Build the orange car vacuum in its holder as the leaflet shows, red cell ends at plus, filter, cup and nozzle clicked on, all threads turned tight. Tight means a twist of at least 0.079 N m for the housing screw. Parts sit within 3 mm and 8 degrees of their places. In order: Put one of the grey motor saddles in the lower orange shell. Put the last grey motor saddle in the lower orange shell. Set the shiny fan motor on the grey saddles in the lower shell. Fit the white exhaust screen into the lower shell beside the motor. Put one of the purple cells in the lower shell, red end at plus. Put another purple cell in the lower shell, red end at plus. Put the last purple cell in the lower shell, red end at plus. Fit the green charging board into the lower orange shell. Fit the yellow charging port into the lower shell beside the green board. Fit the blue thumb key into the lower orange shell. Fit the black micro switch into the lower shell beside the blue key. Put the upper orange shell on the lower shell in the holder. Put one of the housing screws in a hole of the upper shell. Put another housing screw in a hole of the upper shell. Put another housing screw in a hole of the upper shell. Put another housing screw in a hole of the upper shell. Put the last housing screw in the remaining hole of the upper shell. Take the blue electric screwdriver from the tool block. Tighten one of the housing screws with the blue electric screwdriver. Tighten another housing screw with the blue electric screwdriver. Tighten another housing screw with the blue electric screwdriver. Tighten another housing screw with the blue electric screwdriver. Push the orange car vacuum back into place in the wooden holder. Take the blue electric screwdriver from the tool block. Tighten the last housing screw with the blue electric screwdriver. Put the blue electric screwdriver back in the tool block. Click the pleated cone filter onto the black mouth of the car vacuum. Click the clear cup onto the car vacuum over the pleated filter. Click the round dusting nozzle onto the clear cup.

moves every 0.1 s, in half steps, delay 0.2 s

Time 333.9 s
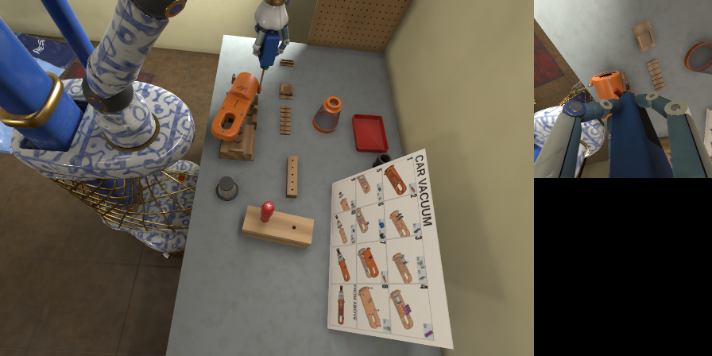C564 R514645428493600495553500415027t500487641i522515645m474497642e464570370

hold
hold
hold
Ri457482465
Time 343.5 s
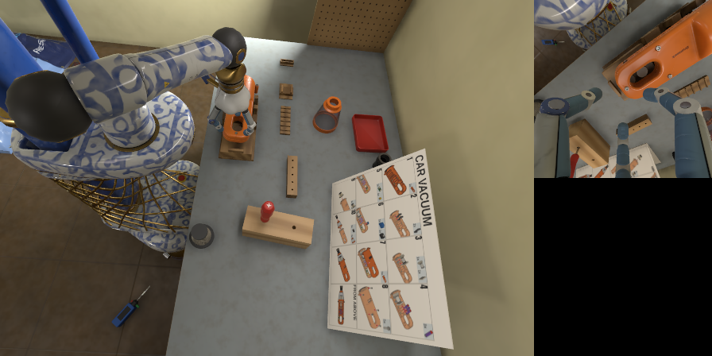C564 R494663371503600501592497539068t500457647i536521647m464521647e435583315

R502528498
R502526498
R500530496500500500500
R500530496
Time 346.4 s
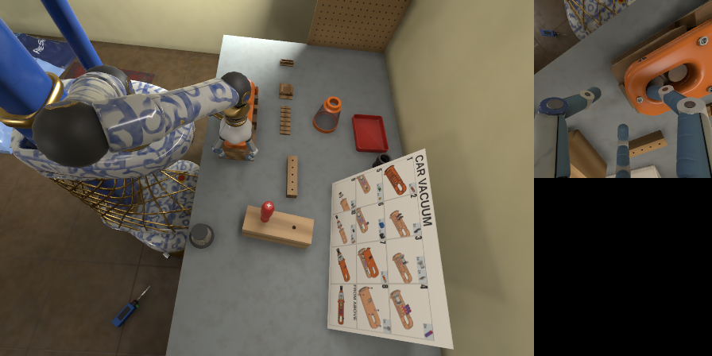C564 R495681362500600500589500546073t500456647i540523647m462522647e439591309

R502472514i495498499
R501464508i499500499
R498454502i504502500e484492502
R492432499e470488501
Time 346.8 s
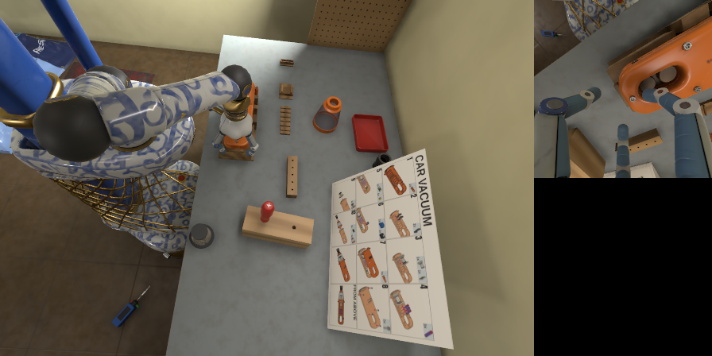C564 R495678365500600500589500546068t500456647i533520646m462522647e439589311

R485410496i504502501e458480505
R477400495e454478505
R473400493e454480505
R471400491i501500500e457484507
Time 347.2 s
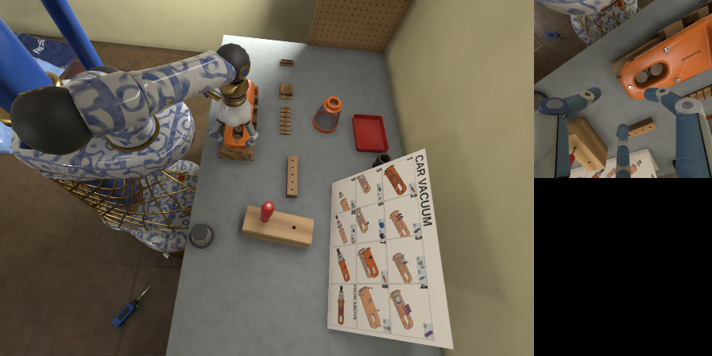C564 R493663365501600500589499546071t500456647i537522646m462522647e433585312

R471408491e462488506
R477430495
R483454496
R492476497
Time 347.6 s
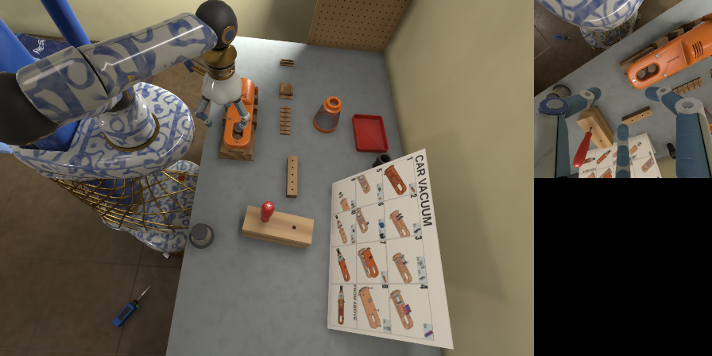C564 R487641363501600500589499546072t500456647i538522647m462522647e422582313

R496490498
R500496500
hold
hold
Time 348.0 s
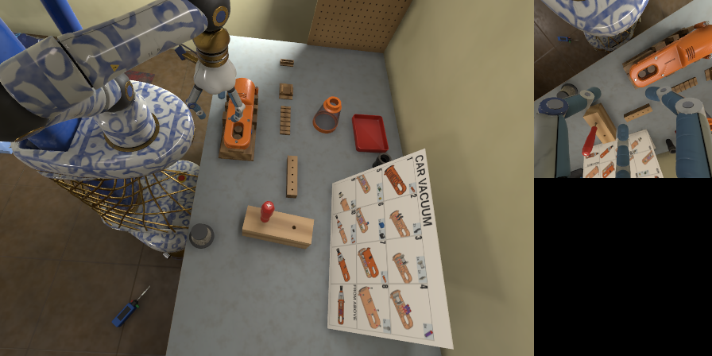C564 R485635362501600500589499546072t500456647i538522647m462522647e420581313

hold
Re479470529
Re457442561
Re452436576
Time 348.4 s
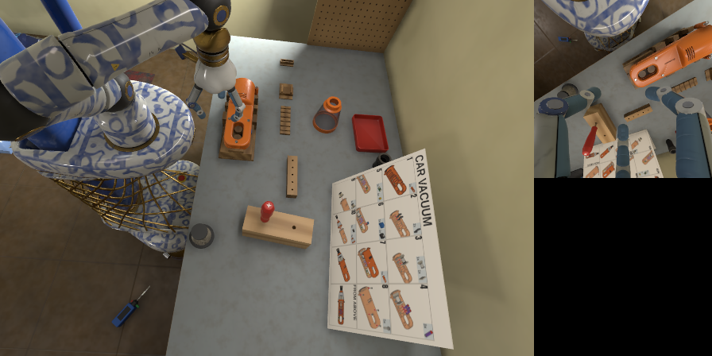C564 R485635362500600500589500546072t500456647i538522647m462522647e420581313

Re459442581
Re467448584
Re473456586
R500500500e479462583
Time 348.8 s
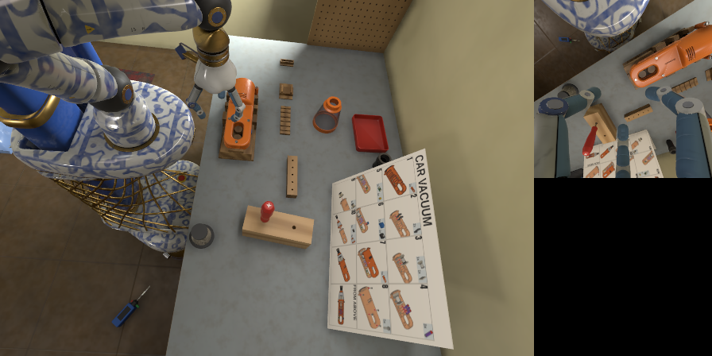C564 R485634362500600500589500546072t500456647i538522647m462522647e411568329

Re485468580
Re492476573
R500502500500500502500e497484559
Re500492532
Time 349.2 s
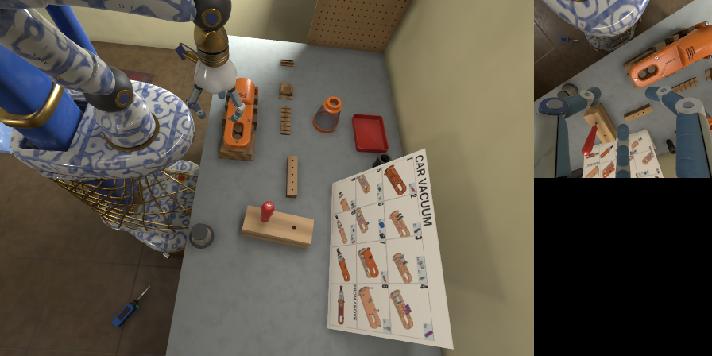C564 R485634362500600500589500546072t500456647i538522647m462522647e406559347

hold
hold
hold
hold
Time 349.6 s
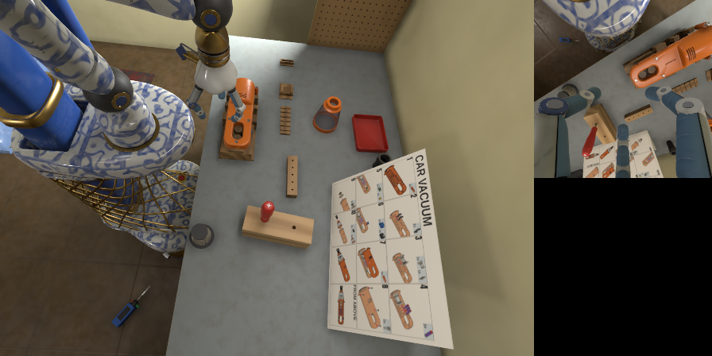C564 R485635362500600500589500546072t500456647i538522647m462522647e406557355

hold
R498504502500502502500
R496510504501504506500
R495516507501506510500e523496503
R493520509502508514500e528496501
R491524511500510516500e533496506
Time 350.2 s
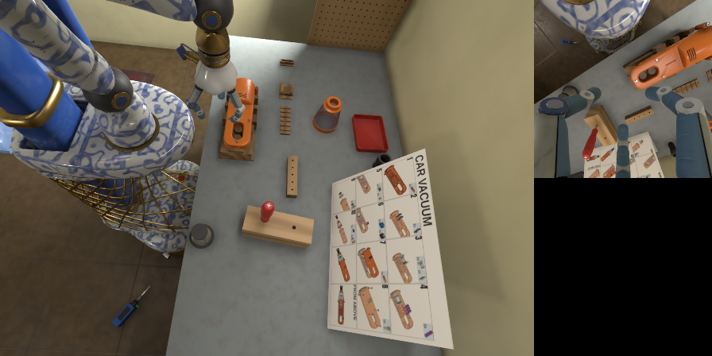C564 R484636363498600500589502545072t500456647i538522647m462522647e407557356

R489524513498512518500e536496514
R486524516498514520500e538496520
R484524516496516521500e539496526
R482520516492518521500e538496532
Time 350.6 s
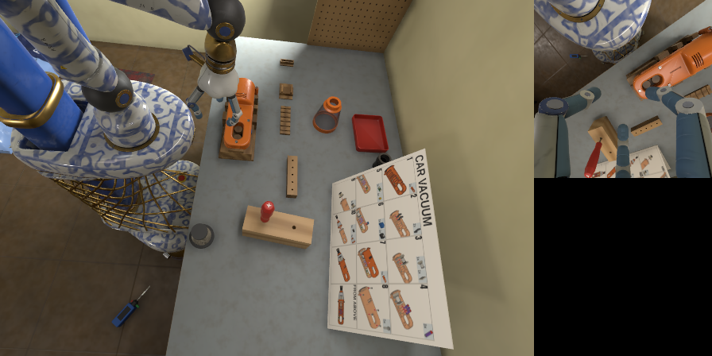C564 R482641365485599501591513538072t500456647i538522647m462522647e414556357

R480516516488520521500e535496540
R480510518486522520500e529498547
R480502518484522516500e520498552
R486496516485518510500e510498551
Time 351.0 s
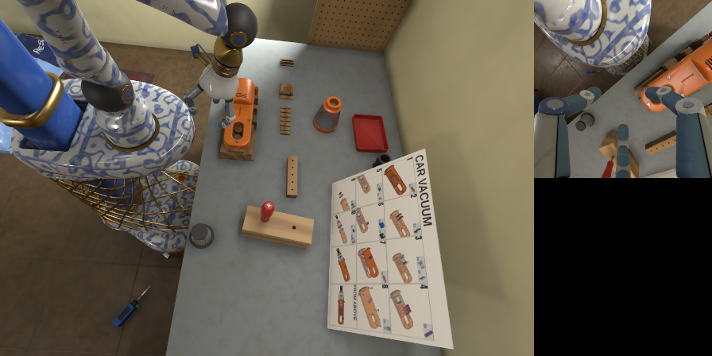C564 R477645369469595498592530524072t500456647i538522647m462522647e422555364

R497490510490508503500e501498544
R508486503498494496500e494500533
R516482498501488492500e489498525
R518478502501484488500e483498524
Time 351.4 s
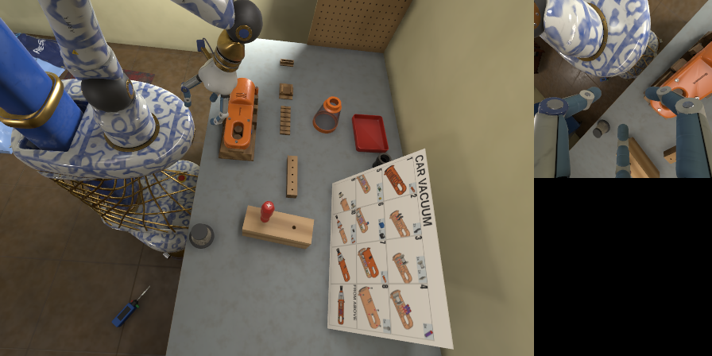C564 R474645372461592493592539509072t500456647i538522647m462522647e424554375

R518474500501484488500e478500521
R516470500502486486500e474500515
R514468500502486486500e471500511
R514466502504484485500e468500506
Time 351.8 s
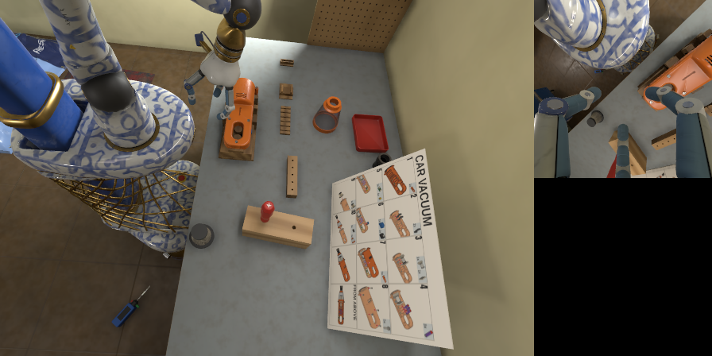C564 R478641372469595490593532519072t500456647i538522647m462522647e421554380

R512464501506486485500e468500500
R510464501506486485500e467500496
R508468501506486485500e471500491
R508470499507488487500e472500487
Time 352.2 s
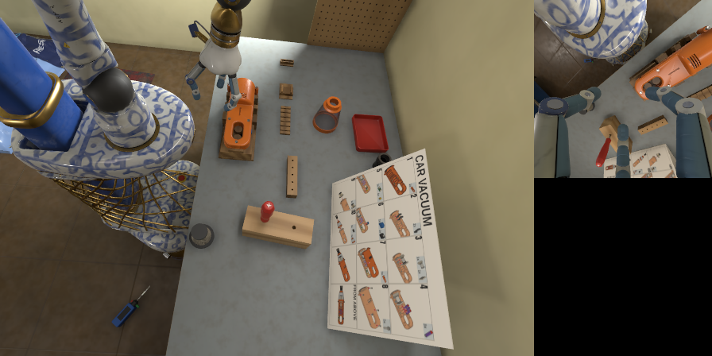C564 R482633372481598490593521530072t500456647i538522647m462522647e414554382

R506472497507490487500e476500485
R506474497507490489500e478502484
R504478500507492491500e482502486
R504482498507492493500e487502487
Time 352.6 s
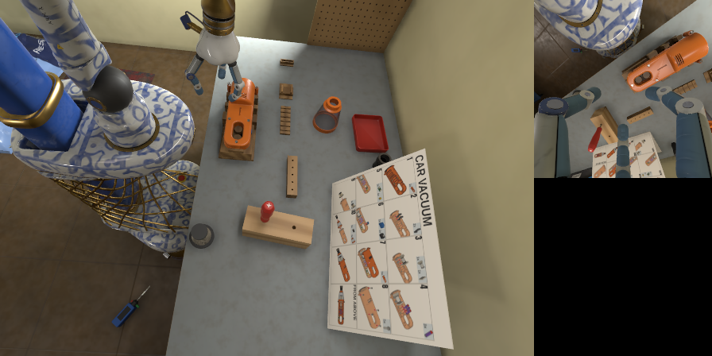C564 R484627373492600494591509540072t500456647i538522647m462522647e407554379

R502486498505494493500e489500489
R502492500504496496500e493500491
R502494500502498498500e495500492
hold
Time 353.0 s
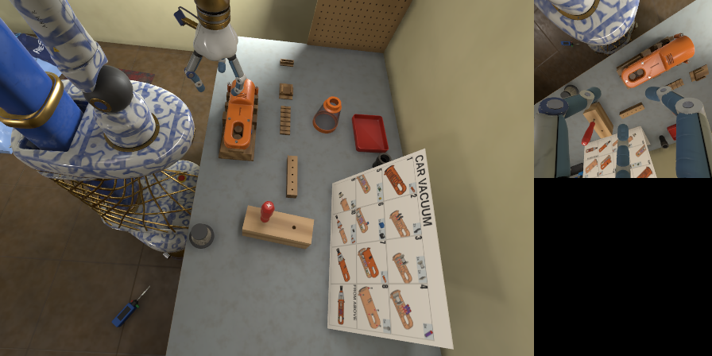C564 R485623372498600499589502545072t500456647i538522647m462522647e404555376

hold
hold
R488500483500506500500
R472500463500516500500
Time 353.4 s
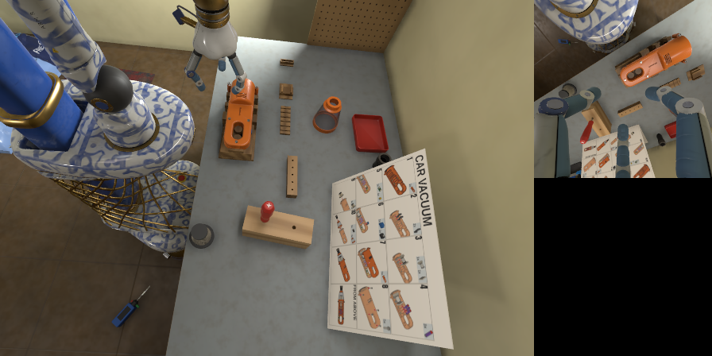C564 R485622372500600500589501546072t500456647i538522647m462522647e403555375

R455500439500528500500
R445500424500542500500
R443500422500552500500
R446500428500558502500
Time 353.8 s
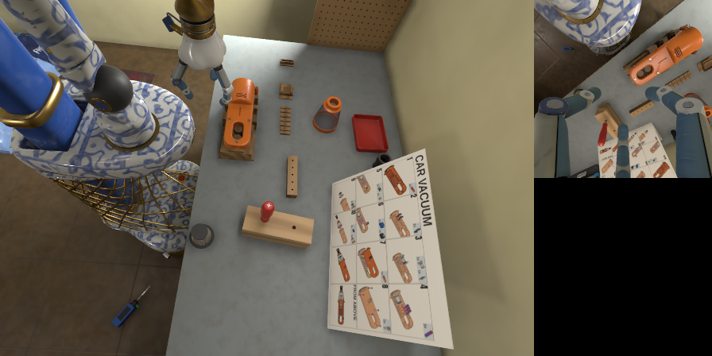C564 R478622362500600500595500532072t500456647i538522647m462522647e399555376

R452500433500560502500
R457500438498562502500
R459500442498564502500
R459500444498564500500
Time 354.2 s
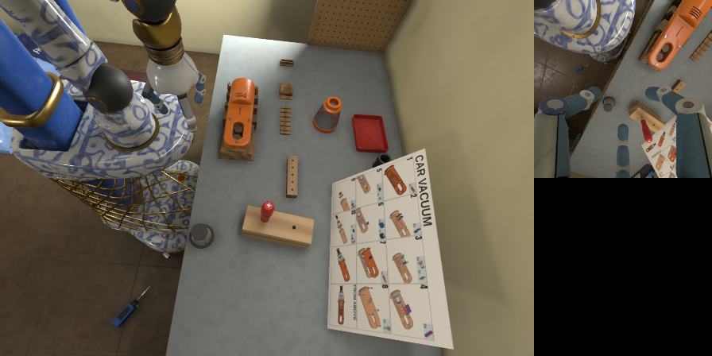C564 R467622347500600501599500488072t500456647i538522647m462522647e392557379

R459500442500564500500
R457500440500562502500
R454500435498562502500
R450500431498560502500
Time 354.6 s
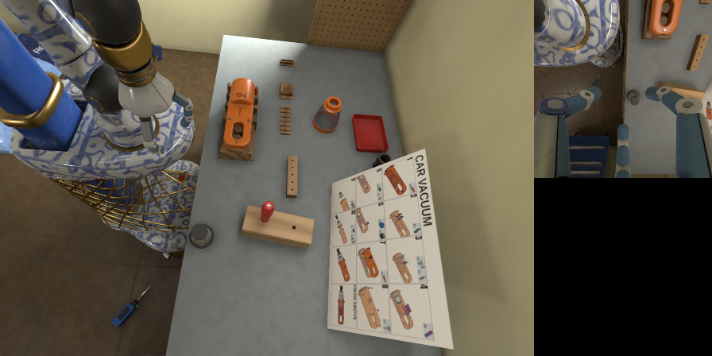C564 R458622334500600501582500443072t500456647i538522647m462522647e392557382

R445498424500554500500
R443500420498546500500
R455500437498532502500
R469500459498518502500
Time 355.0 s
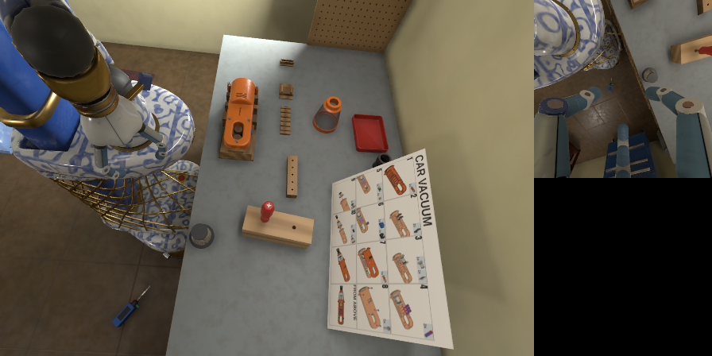C564 R446622318500600502551501414072t500456647i538522647m462522647e396556383

R485500476498508502500
R493500489498504500500
R498500496
hold
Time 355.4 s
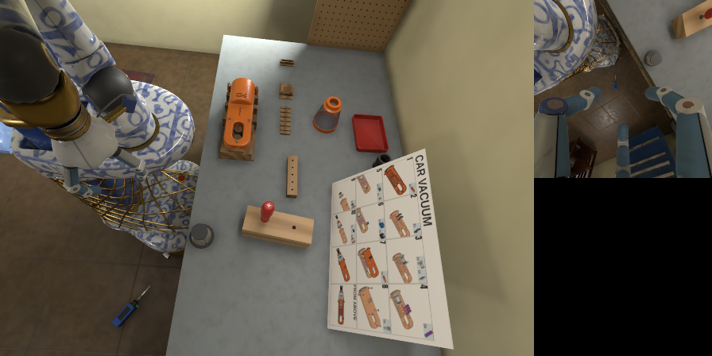C564 R441622310500600501539501408072t500456647i538522647m462522647e401555380

hold
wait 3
R502500502
hold
hold
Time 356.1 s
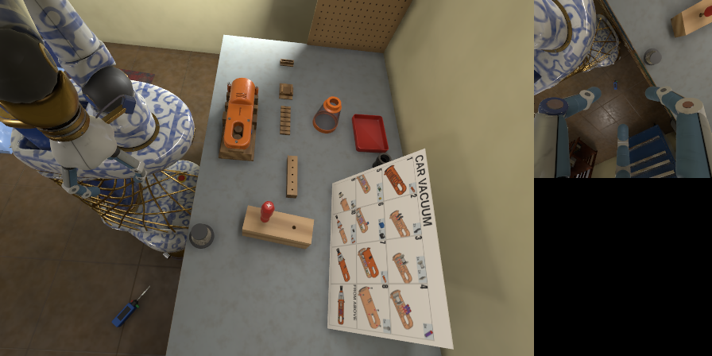C564 R440622310500600501538501408072t500456647i538522647m462522647e400555381

hold
B496500500
B483500500
B468500500
B457500500
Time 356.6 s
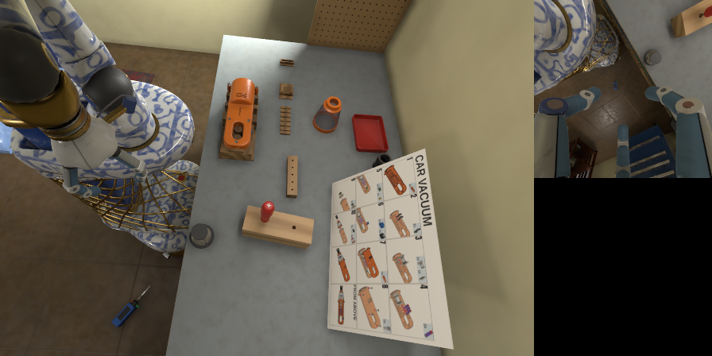C564 R440622310500600501538501408072t500456647i538522647m462522647e400555381

B454500501
B460500501
B472500500
R504500500
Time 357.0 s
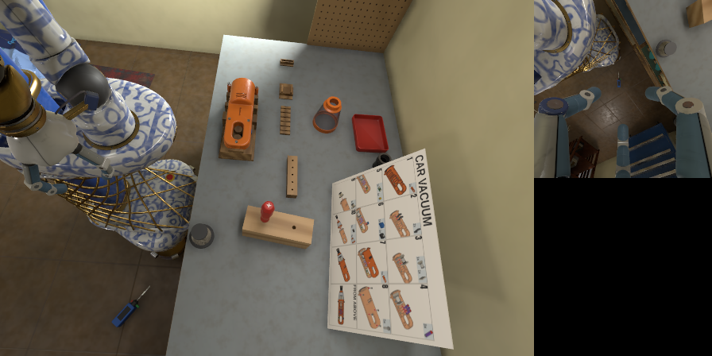C564 R423622311500600501539501408072t500456647i538522647m462522647e383555381

hold
hold
hold
hold
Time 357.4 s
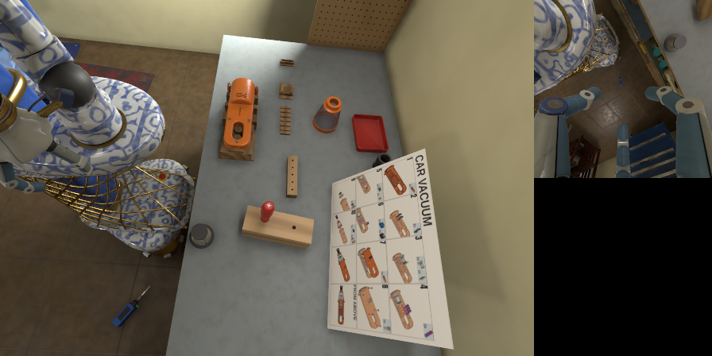C564 R416622311500600501539501408072t500456647i538522647m462522647e376555382

hold
R488510487500506500500t500497500i502501500m497501500
R474524469500512500500t500494500i505503500m495503500
R460542448500522500500t500494500m495503500
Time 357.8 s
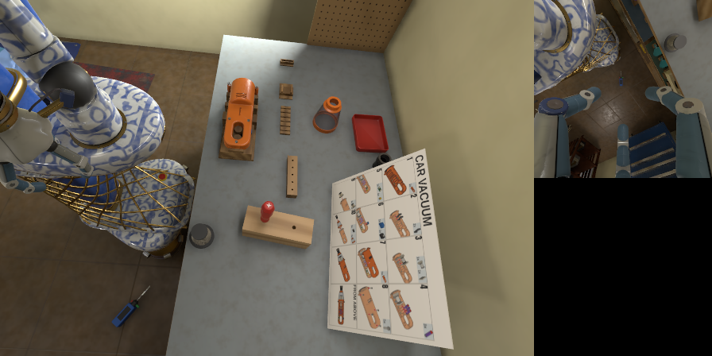C564 R416622311500600501539501408072t500456647i538522647m462522647e376555382

R446554434500530500500
R440558428498536500500
R439560426498542502500
R442558430498548502500
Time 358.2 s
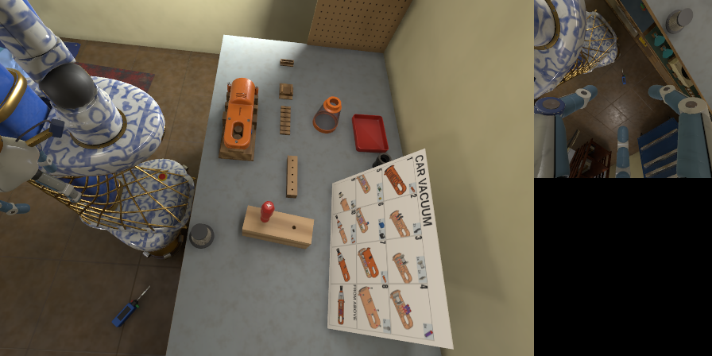C564 R408631301500600501524501403082t500451647i543525647m457525647e382554376

R444558434498550500500
R449558441498552500500
R456560445496556500500
R460562452496558502500
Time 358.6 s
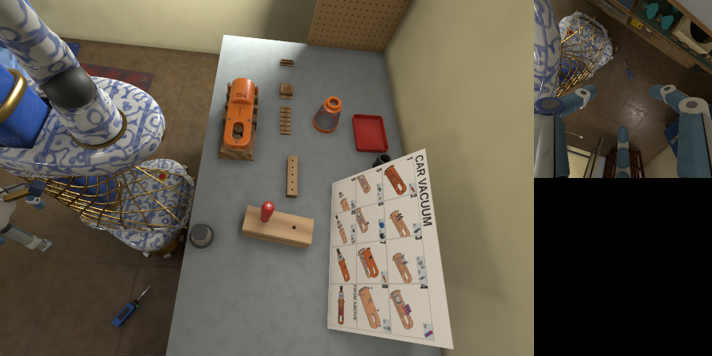C564 R395644285500600502490502401083t500450647i543525647m457525647e396555362

R463564458498558502500
R468564463498558500500
R470566467498560500500
R473566473498562500500
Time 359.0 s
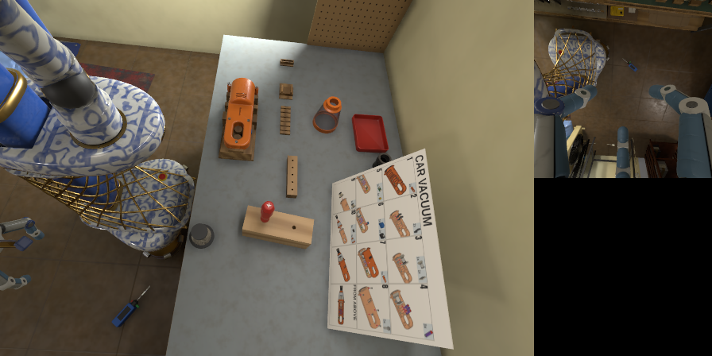C564 R387658275500600502449501414083t500450647i543525647m457525647e405561346

R475568475498560500500
R477568476496560500500
R477568478498560500500
R477570478498562500500
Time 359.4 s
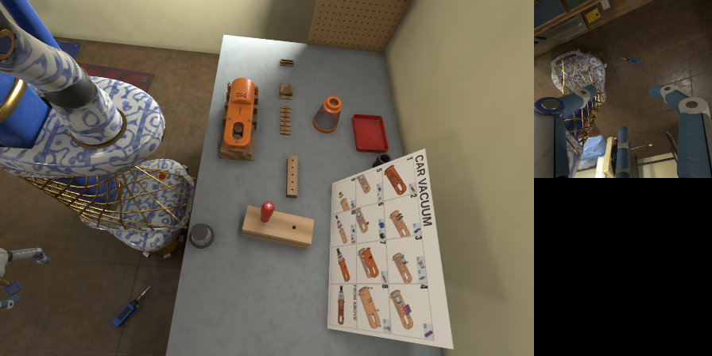C564 R380672269500600502417501445083t500450647i543525647m457525647e410569332

R479572476498560500500
R479574476498560500500
R477576476498560500500
R475580477498558500500
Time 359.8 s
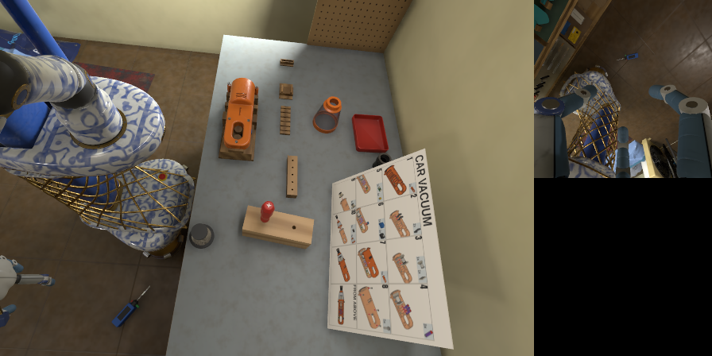C564 R375688264500600501401500487084t500450647i543525647m457525647e412579320

R475582475498556500500
R475588473498554500500
R473592471498550500500
R470596469496548500500
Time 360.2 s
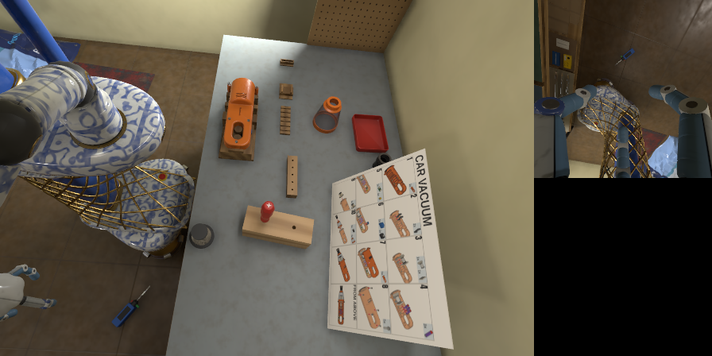C564 R370705259500600501405499531084t500450647i543525647m457525647e412593308

R470600469496544500500
R470604467498538498500
R470600467498534498500
R477580474496526500500
